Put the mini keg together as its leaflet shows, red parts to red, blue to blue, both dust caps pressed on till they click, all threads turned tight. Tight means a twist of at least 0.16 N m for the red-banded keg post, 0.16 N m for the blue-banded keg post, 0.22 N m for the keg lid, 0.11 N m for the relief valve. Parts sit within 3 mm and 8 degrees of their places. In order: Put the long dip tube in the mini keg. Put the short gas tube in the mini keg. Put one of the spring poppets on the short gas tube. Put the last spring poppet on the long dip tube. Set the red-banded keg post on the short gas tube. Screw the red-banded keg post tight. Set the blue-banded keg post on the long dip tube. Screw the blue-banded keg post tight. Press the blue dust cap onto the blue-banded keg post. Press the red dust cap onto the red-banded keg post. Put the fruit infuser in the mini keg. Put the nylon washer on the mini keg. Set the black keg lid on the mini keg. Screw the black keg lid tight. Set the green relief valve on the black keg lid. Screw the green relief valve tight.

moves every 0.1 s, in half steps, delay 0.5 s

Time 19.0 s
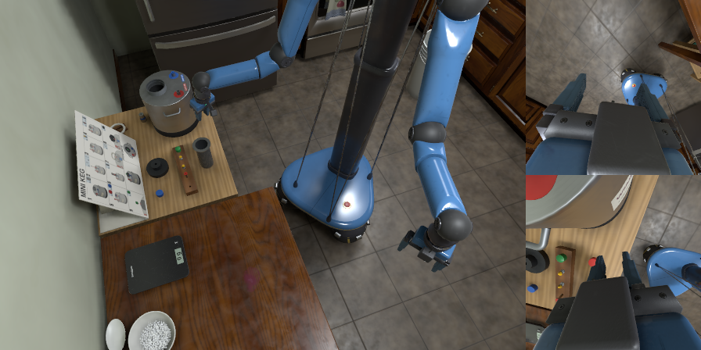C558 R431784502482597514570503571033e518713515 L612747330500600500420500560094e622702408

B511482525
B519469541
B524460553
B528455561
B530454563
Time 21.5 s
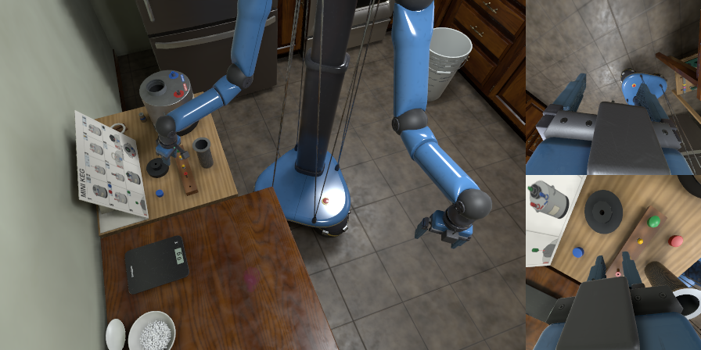C558 R406786445480598509550502586033e479713487 L628747344500600500405500530094e611702420

hold
hold
hold
R496512501
R496524501
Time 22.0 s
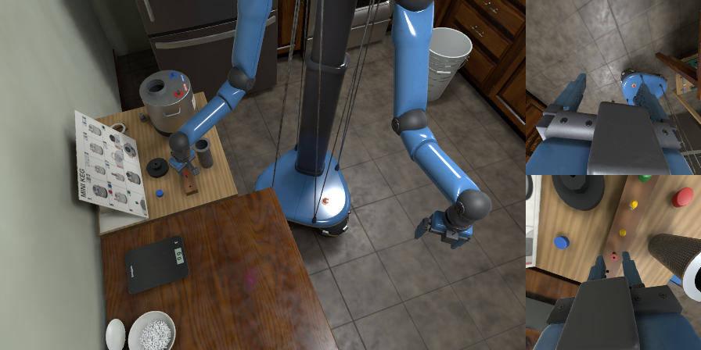C558 R416795438484598513562500578033e480713484 L628747343500600500405500530094e611702420

R498526502
R498520502
R500510500
R500502500
hold
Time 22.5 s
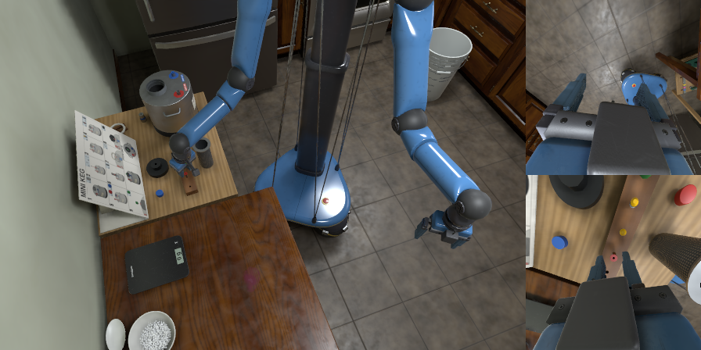C558 R416797438484598513562500578033e479712483 L628747343500600500405500530094e611702420

hold
R500500500500502500467
hold
hold
hold
hold
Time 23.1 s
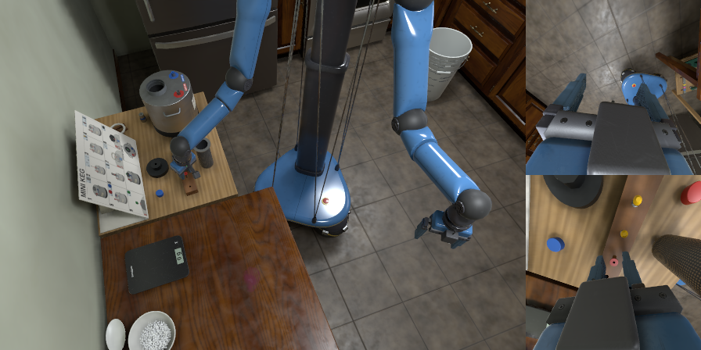C558 R416800438484598513562500578033e478712483 L628747343500600500405500530094e611702420

hold
R500496500
R500480500
R500462502
R496448512
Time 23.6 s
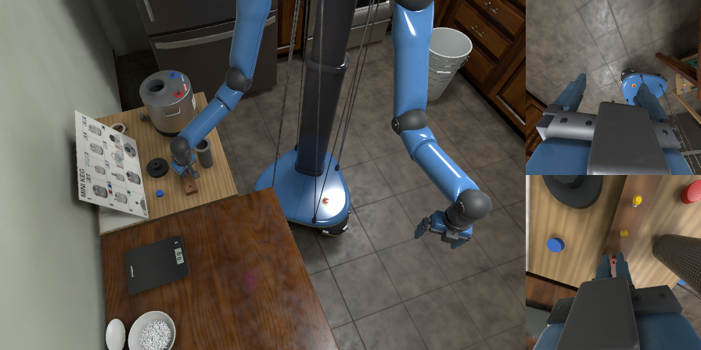C558 R416800438484598513563500578013e478712482 L628747343500600500405500530094e611702420

R494442527500498500500
R489434549
R484428568500498500500
R484422581500498500500
R490420583502498500500
R496418584502498500500
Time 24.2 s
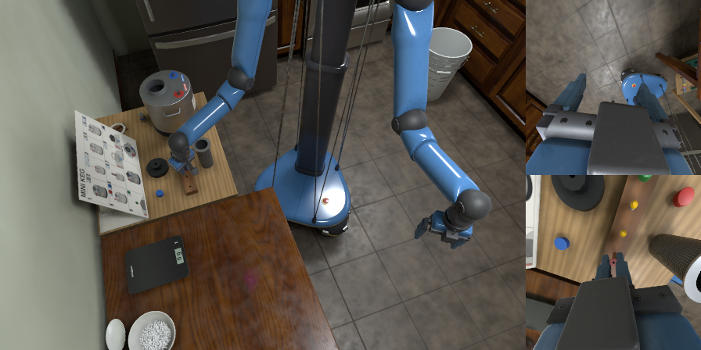C558 R415791440484598512563500578013e482714487 L628747343500600500405500530094e611702420

R500418585502496502500
R504422587
R503426591502498500500
R500432597
R495440602504498499500
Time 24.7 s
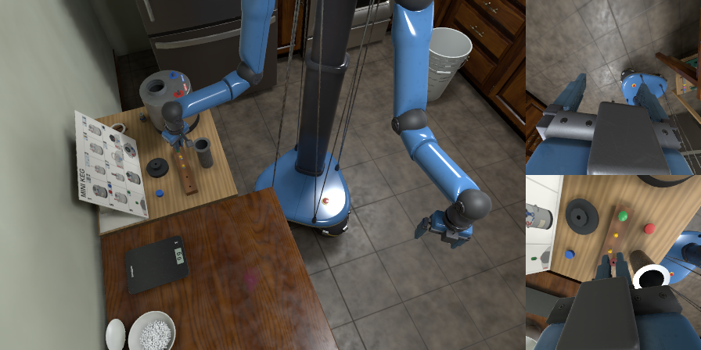C558 R412770460483598511561501579013e490716497 L628747344500600500405500530094e611702420

R491450606
R485458603502498500500
R484468595
R486480585502498498500
R489494565
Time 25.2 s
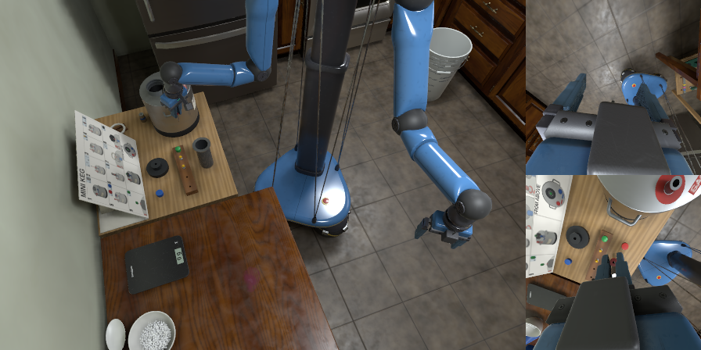C558 R412749485482598511559502581013e495716501 L628747343500600500405500530094e611702420

R491506545
R495506523
R497502508
hold
hold
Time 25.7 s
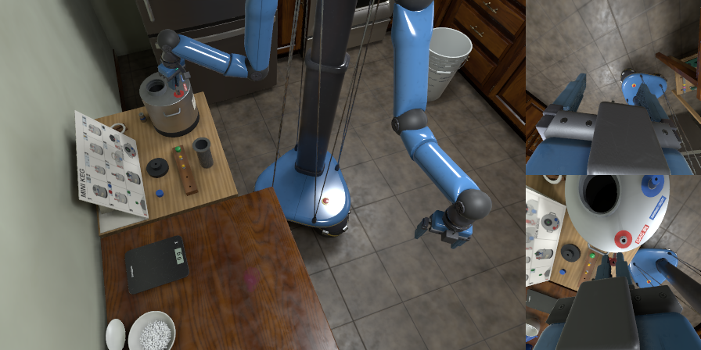C558 R408741510482598511557501582013e491716502 L628747344500600500405500530094e611702420

hold
R502504500498500500500
R504508503
R504510503498500500500
R504510501498500500500
R502510500
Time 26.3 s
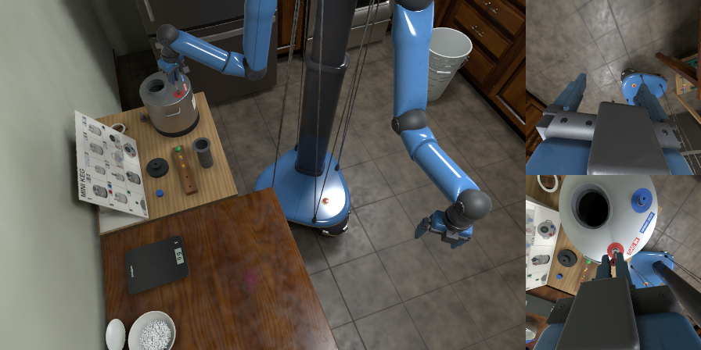C558 R408742514483598512557500582013e491716502 L628747343500600500405500530094e611702420

R502510500
R500512500
R500512502
R500500500
hold
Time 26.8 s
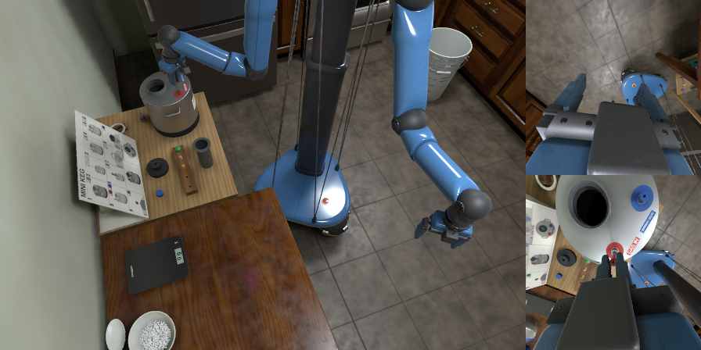C558 R408744514483598510557501582013e492716502 L628747343500600500405500530094e611702420

hold
hold
hold
hold
hold
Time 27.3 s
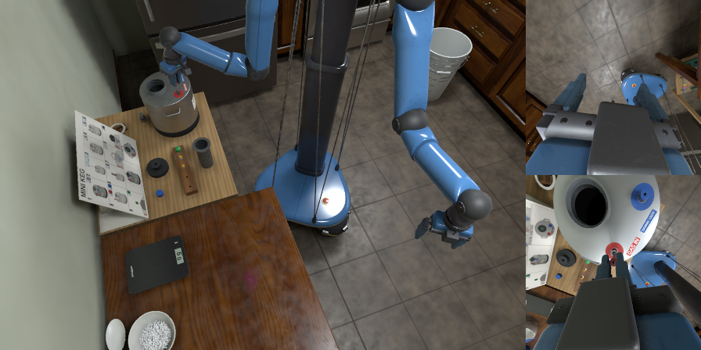C558 R409745514483598510557501582013e493716502 L628747343500600500405500530094e611702420

R500496502
R500494502
R498494500500500502500
R498498500499500504500
R500504500
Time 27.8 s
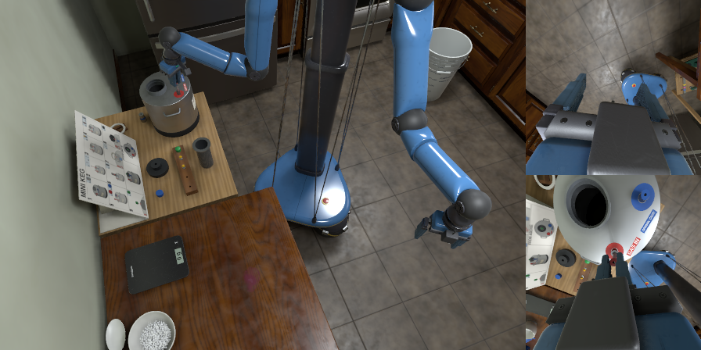C558 R408745514483598510557501582013e493716502 L628747343500600500405500530094e611702420

R500508500
R500510500
R500510500
R500512500
R500512500
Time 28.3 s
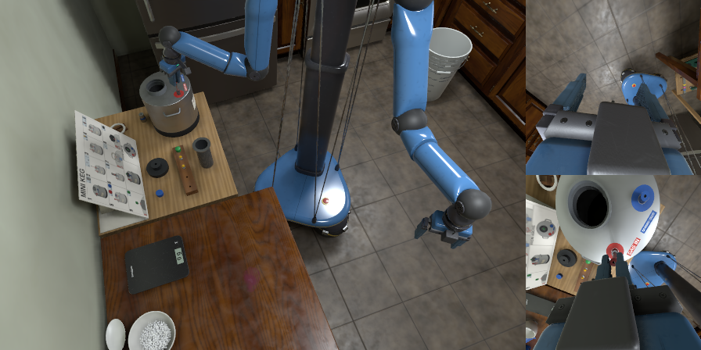C558 R408745514481598510557502582013e493716502 L628747343500600500405500530094e611702420

R502510500
R502510500
R500510500
R500510500
R500510500
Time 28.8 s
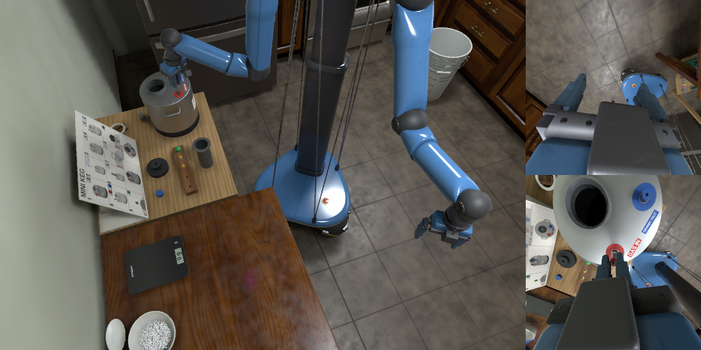C558 R408748514481598510557502582013e494716502 L628747343500600500405500530094e611702420

R500510500
R500510500
R500510500
R500510500
R500510500
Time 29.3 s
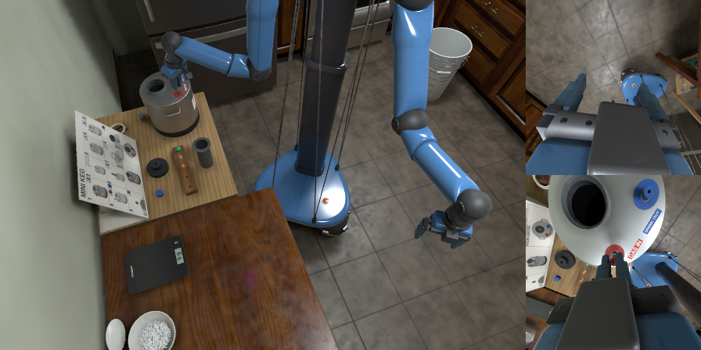C558 R408750514481598510557502582013e496716502 L628747343500600500405500530094e611702420

R500510500
R500510500
hold
hold
hold
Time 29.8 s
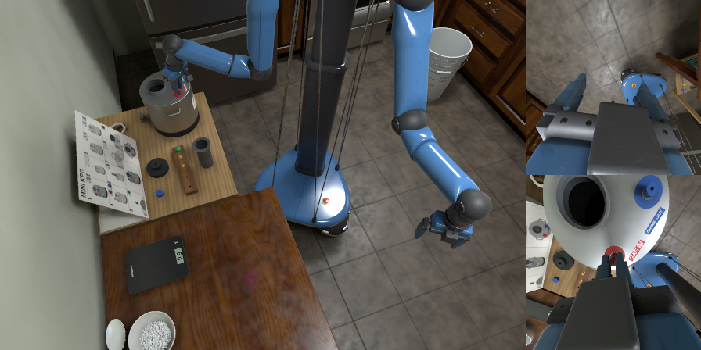C558 R408753514481598510557502582013e496716502 L628747343500600500405500530094e611702420

R500500500500500500513
hold
hold
hold
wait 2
R502488500
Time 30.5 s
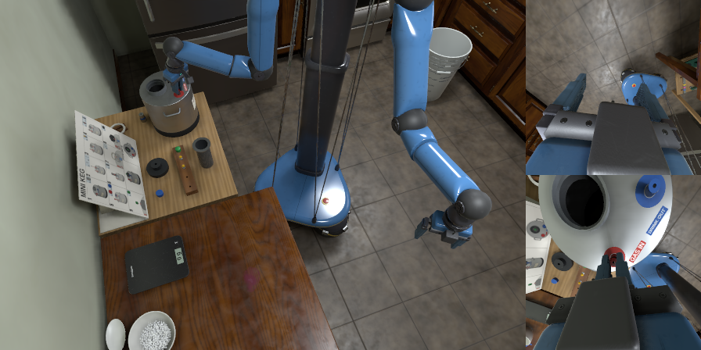C558 R408755514481598510557502582013e497716502 L628747343500600500405500530094e611702420

R502470500500502500500
R505464482498518498505
R513476453493544491500
R517498426492564487500
R513524407494576487500
R506544402495574493500
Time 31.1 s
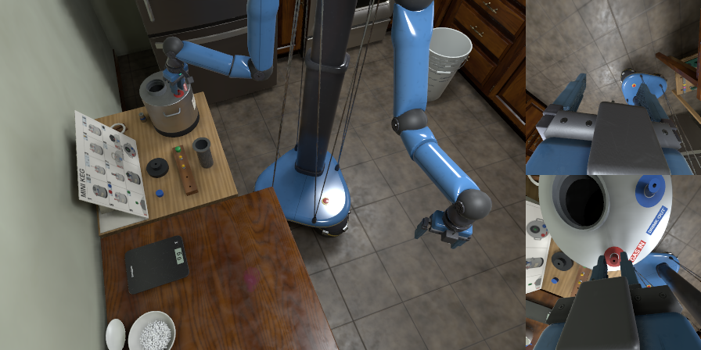C558 R408753514481598510557502582026e496716502 L628747343500600500405500530094e611702420

R498558403494566499500
R493566408495560503500
R490572412495556505500
R490576414495554503500
R494576416498554502500
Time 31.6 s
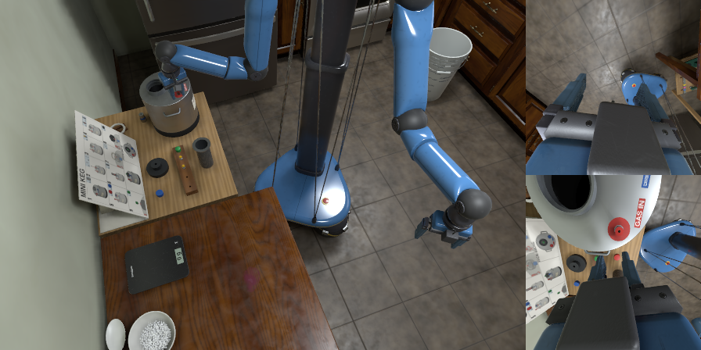C558 R411753497495599512590500543031e490716500 L628747344500600500405500530094e611702420

R498576419500558500500
R502576417503562496500
R507570426505558495500
R509562439505550495500
R509554455505540495500
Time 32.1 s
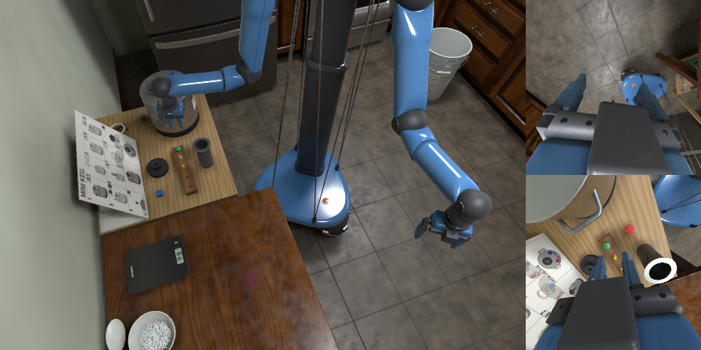C558 R410772472499599511599502488031e483715495 L628747344500600500405500530094e611702420

R508544473503526496500
R504530486500514498500
hold
hold
hold
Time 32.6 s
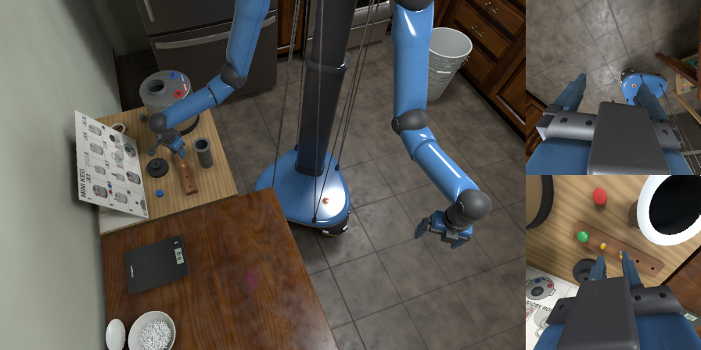C558 R411791452510599514580500440031e470710484 L628747343500600500405500530094e611702420

R502518502500500500500
R502536502
R500536502
R498528500
R500516500
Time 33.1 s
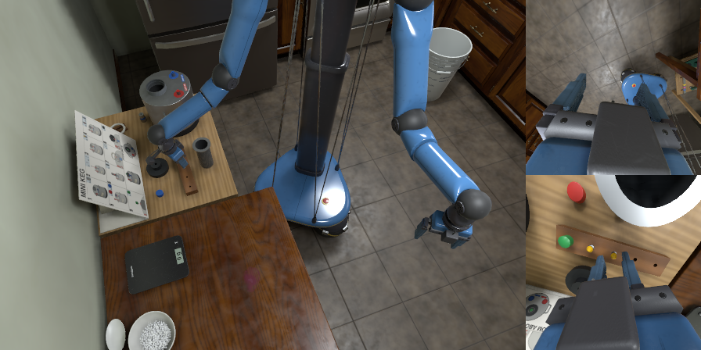C558 R412796450513598514574500433031e467709482 L628747343500600500405500530094e611702420

R500504500
hold
hold
R500500500500500500469
R500500500
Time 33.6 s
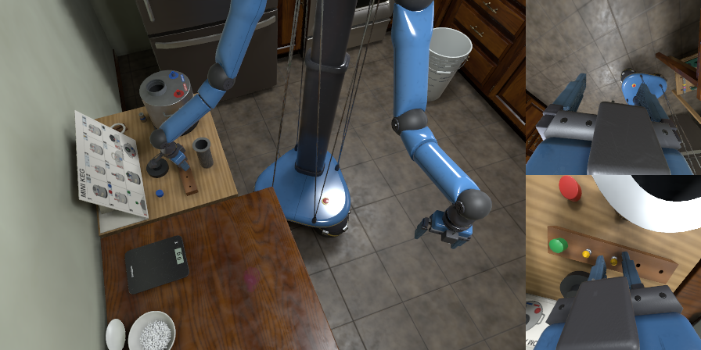C558 R412804450513598514574500433031e463706479 L628747343500600500405500530094e611702420

hold
hold
hold
hold
R500488500
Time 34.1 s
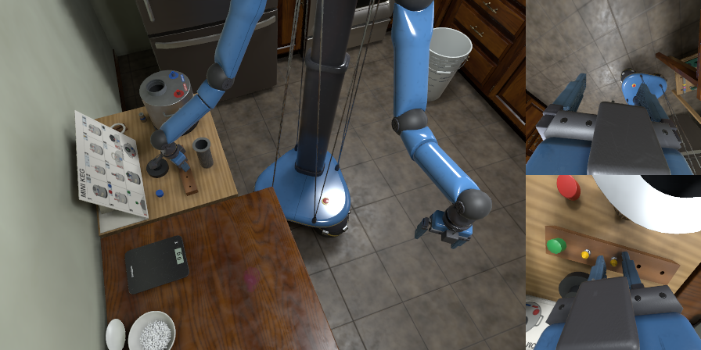C558 R412804450513598514574500433030e463706479 L628747343500600500405500530094e611702420

R500468502
R500448514500492500500
R499434534498482500500
R498424554496472499500
R498418570498464500500
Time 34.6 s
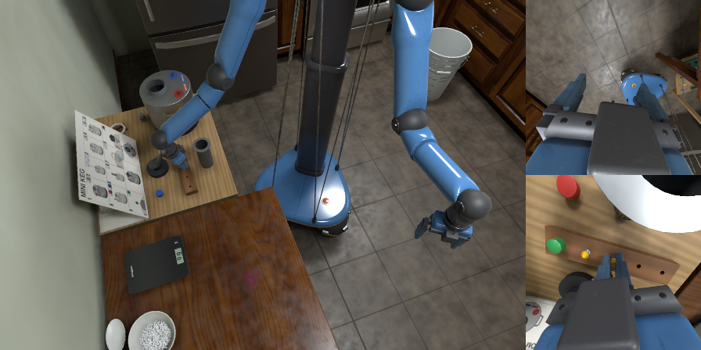C558 R412803450513598514574500433011e463706479 L628747343500600500405500530094e611702420

R501414577498456502500
R503414575500452502500
R506414574501450504500
R510412574501448506500
R509416578503446507500
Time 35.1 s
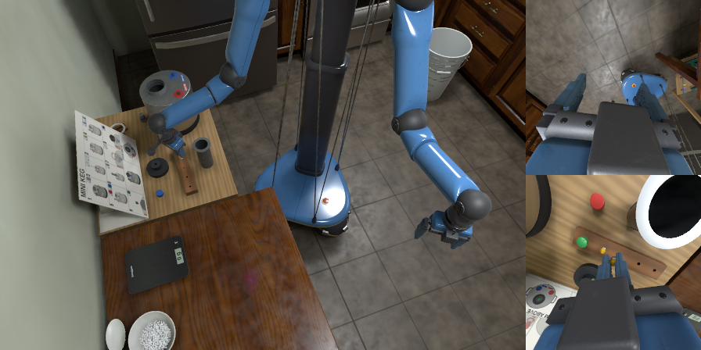C558 R411785461509599514586499449011e476713490 L628747343500600500405500530094e611702420

R502424585505446505500
R495434594506448503500
R487448601506452499500
R482462596507458495500
R480472586505464495500
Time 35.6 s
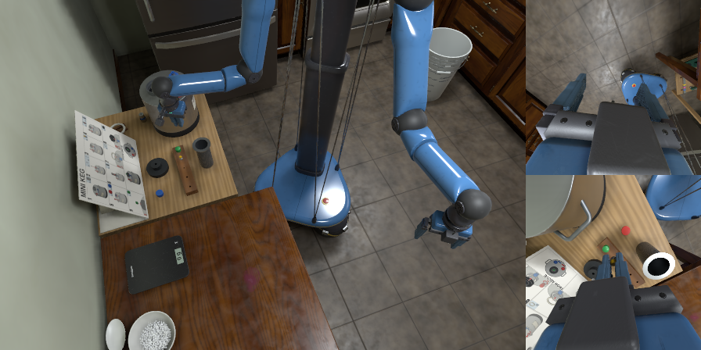C558 R413761481497599515600504495011e490716499 L628747343500600500405500530094e611702420

R484486570505472497500
R488500553505480497500
R493506533504488499500
R496504514
hold
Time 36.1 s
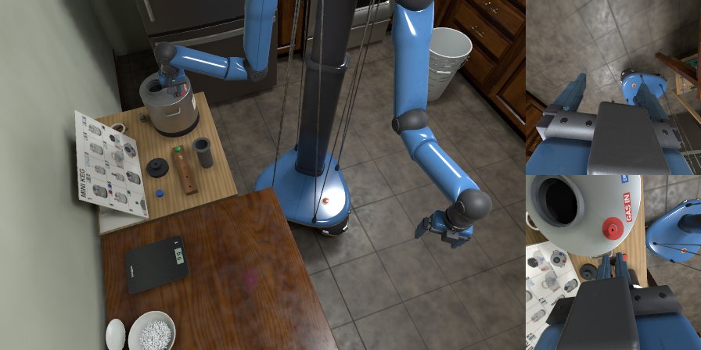C558 R410748506491598516593502537011e490716501 L628747344500600500405500530094e611702420

hold
R500500500
R500504502
R502508502
R502508500
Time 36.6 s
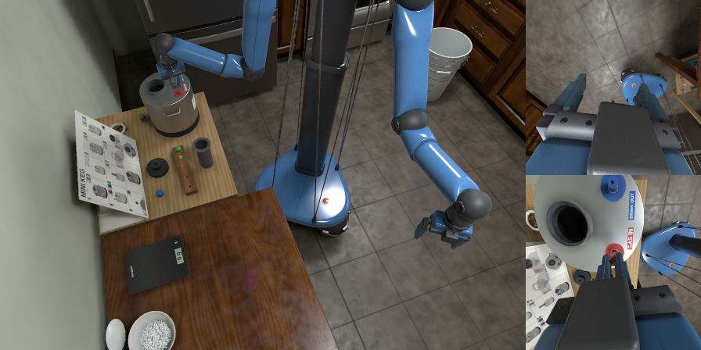C558 R408748514491598517589500546011e489716502 L628747344500600500405500530094e611702420

R502508500
R500508500
R500510500
R500510500
R500508500
R500508500
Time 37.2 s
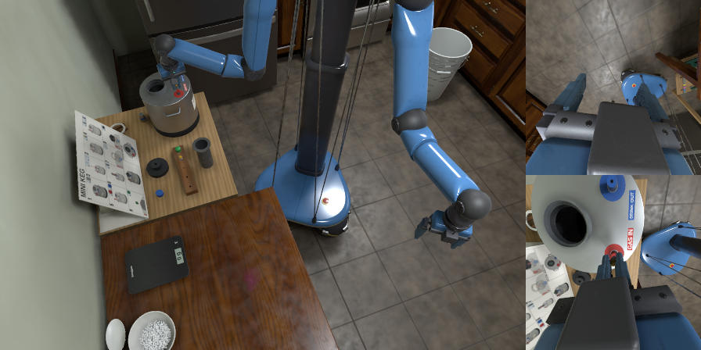C558 R408750514491598517589500546011e490716502 L628747344500600500405500530094e611702420

R500508500
hold
hold
hold
R500500502500500498515
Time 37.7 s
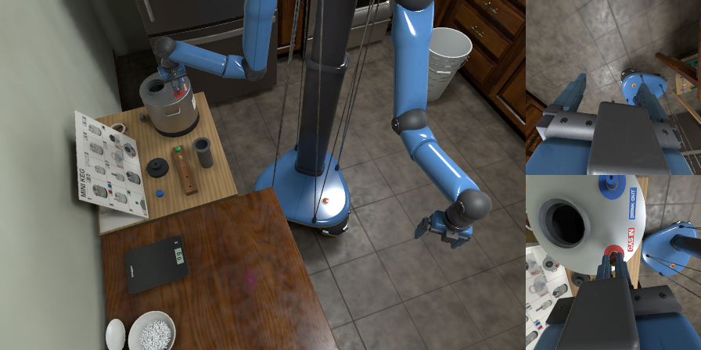C558 R408753514491598517589500546011e491716502 L628747343500600500405500530094e611702420

hold
R500500500500500500500
hold
hold
hold
R500488500
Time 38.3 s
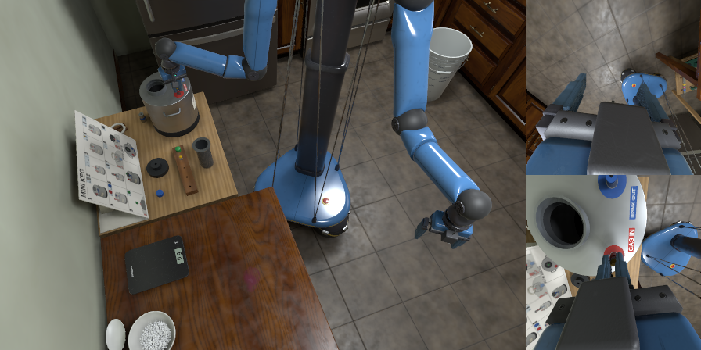C558 R408753514492598517589499546011e491716502 L628747343500600500405500530094e611702420

R500470500
R501462492500502502500
R507462479501506504500
R512480455503512507505
R516510428503520510500
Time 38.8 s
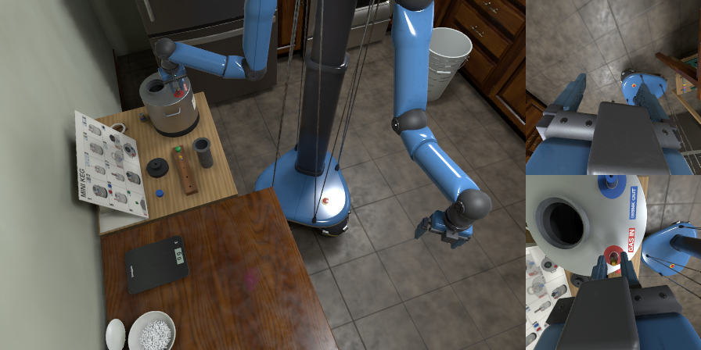C558 R408753514492598517589500546026e490716502 L628747343500600500405500530094e611702420

R514540413501522508500
R507562412499520504500
R498576417498518502500
R493582424496518497500
R488586428495518495500
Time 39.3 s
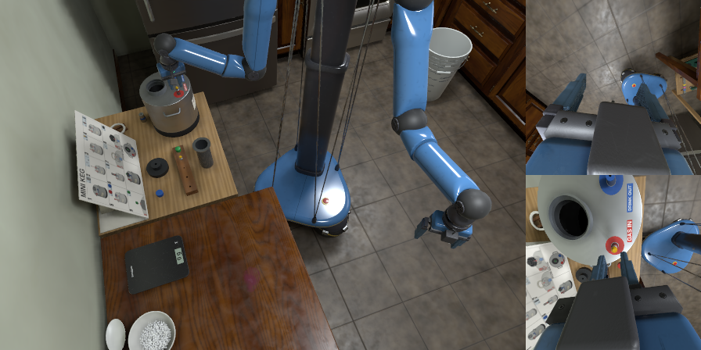C558 R410746507488597519592503540026e493716501 L628747344500600500405500530094e611702420

R486588429495516495500
R486584429495518495500
R486580427495522495500
R487576434497520495500
R491568448496518497500
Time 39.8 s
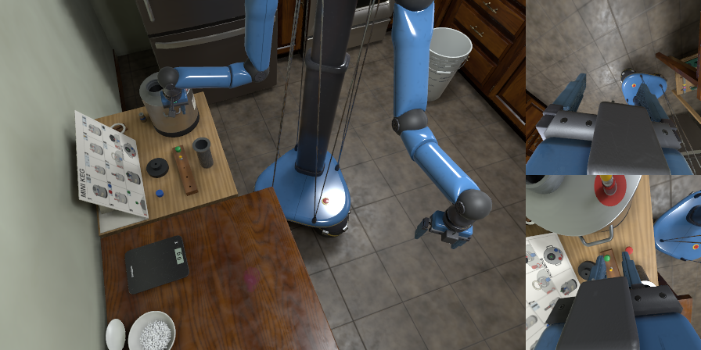C558 R411765484491597521598505522031e490716499 L628747343500600500405500530094e611702420

R495558465498514500500
R497550481498508500500
R497534493
hold
hold
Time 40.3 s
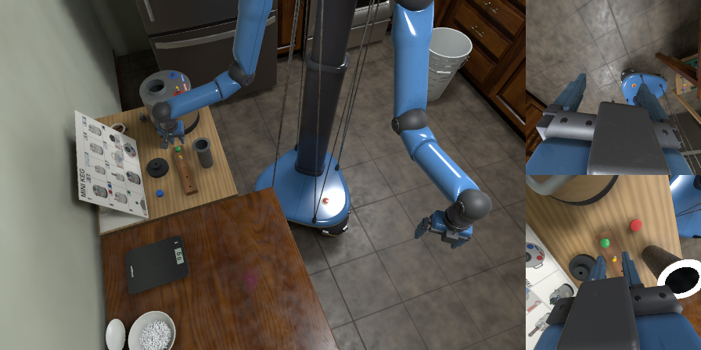C558 R408787465499598520600500504031e476713490 L628747343500600500405500530094e611702420

hold
hold
R502518500
R502534502
R500536502
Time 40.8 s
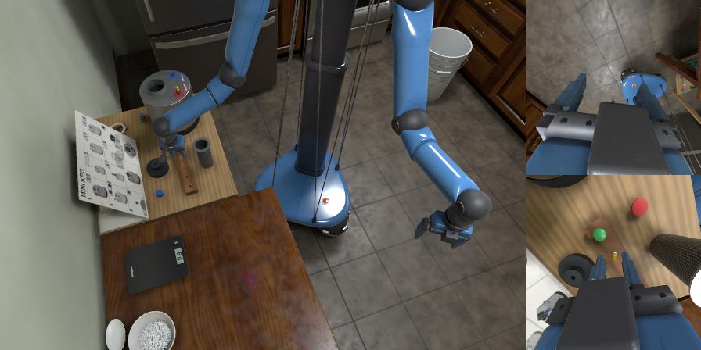C558 R407797462500598519600500498031e472711487 L628747343500600500405500530094e611702420

R498528500
R500516500
R500504500
hold
hold
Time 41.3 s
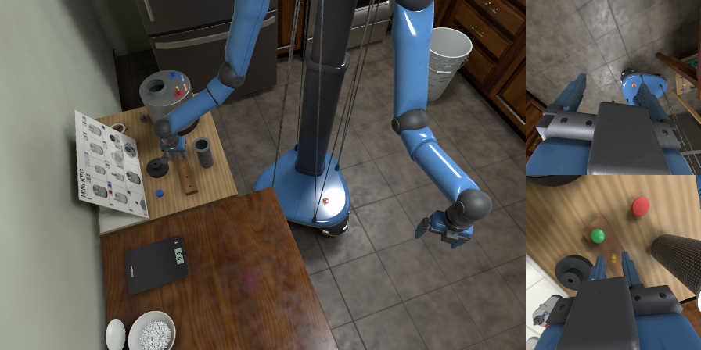C558 R407801462500598519600500498031e470711486 L628747343500600500405500530094e611702420

R500500500500500500469
R500500500
hold
hold
hold
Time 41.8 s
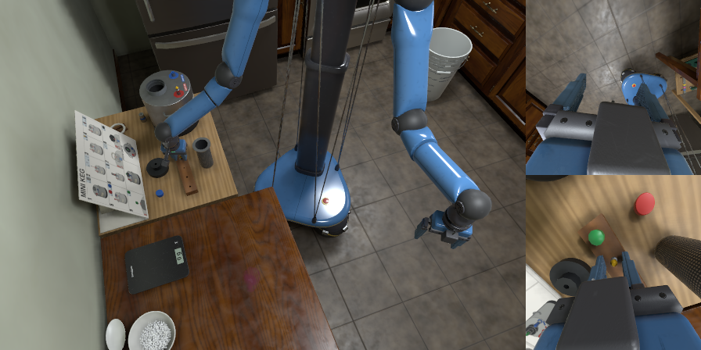C558 R407804462500598519600500498031e469710486 L628747343500600500405500530094e611702420

hold
hold
hold
R500488500
R500466500
